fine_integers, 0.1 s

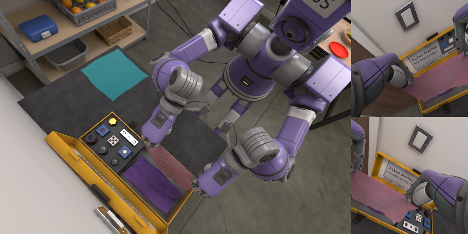R 580 -90 1098, 4 10 -99, 100 1 4, 0, tips 15 43 124, 22 50 126, 7 50 127, -13 47 122. L 579 77 1098, 4 -10 -99, -100 -1 -4, 0, tips 15 -44 124, 23 -51 126, 8 -51 128, -13 -47 122. Base. Camera 745 -28 1663, -44 -13 -89, -64 74 21
58012,-9023,109762,-21718,-21976,-1529,0,1533,4325,12364,2234,5006,12562,726,4961,12717,-1253,4713,12193,57873,7656,109770,21937,-21783,1521,0,1488,-4413,12399,2268,-5065,12582,834,-5131,12764,-1278,-4686,12180,0,0,0

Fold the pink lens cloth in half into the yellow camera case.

57871,-8877,108251,-21692,-21940,-1452,0,1956,7335,10747,1844,2895,11454,560,3729,11925,-1255,4717,12197,57709,7724,108258,21874,-21720,1509,56,1899,-7497,10752,1834,-2996,11643,475,-3754,12002,-1276,-4747,12150,1,0,0
